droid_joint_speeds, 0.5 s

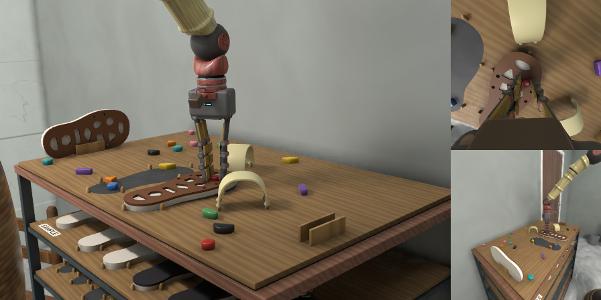R joints -3 30 48 60 0 41 -21, 683 32 57, 0 0 -100, 40 -92 0, 21. Torso joints 346. Base. Camera -96 -752 369, 70 67 -24, 69 -72 -3

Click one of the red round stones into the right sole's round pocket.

[0.00, 0.02, 0.00, -0.01, 0.00, -0.02, 0.00, 0.73, 0.000, 0.000, 0.000, 0.000]
